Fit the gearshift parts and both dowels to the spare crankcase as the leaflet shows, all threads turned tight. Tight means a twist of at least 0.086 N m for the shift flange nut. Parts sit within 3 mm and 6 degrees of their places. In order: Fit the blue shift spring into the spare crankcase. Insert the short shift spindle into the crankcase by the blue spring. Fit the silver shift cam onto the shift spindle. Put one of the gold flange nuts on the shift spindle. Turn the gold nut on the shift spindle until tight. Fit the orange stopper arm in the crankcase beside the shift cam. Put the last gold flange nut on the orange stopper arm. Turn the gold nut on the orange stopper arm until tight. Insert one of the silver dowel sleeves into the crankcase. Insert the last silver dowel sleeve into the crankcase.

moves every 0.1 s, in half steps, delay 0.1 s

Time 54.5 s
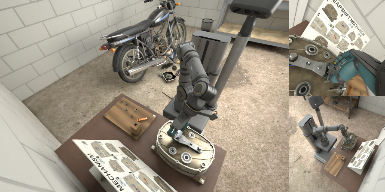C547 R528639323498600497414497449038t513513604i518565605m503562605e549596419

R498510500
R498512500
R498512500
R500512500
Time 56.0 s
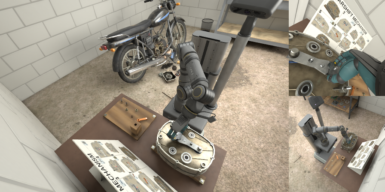C547 R528644323498600497415497448041t513511605i518566605m503563605e549596419

Rt500499500i500502500m500503500
R500498500t500498500i500503500m500503500
R500480500t500497500i500503500m500503500
R498462500500502500500t500499500i500501500m500504500
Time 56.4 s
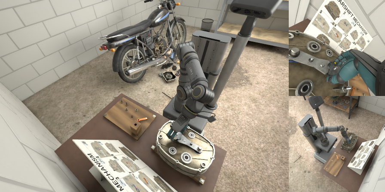C547 R528643323498600497415497448046t512509605i518569605m503566605e549596419

R498446500m500504500
R498446500500502500500
R500460500
hold
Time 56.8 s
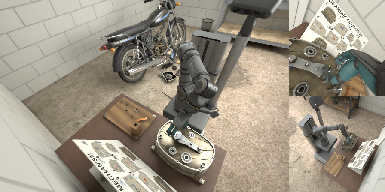C547 R528634323498600497414497449048t512508605i518569605m503570605e549596419

hold
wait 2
Rt500498500i499503501m500496499
Rt500493501i498510501m500484491
Rt500486500i496515500m501473477
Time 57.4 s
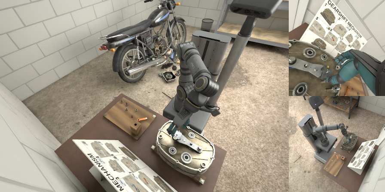C547 R529633323498600497414497449050t512506605i517574606m503564603e549596419

Rt500484499i496515498m502472466
Rt500488498m502483468
hold
Rm500499492
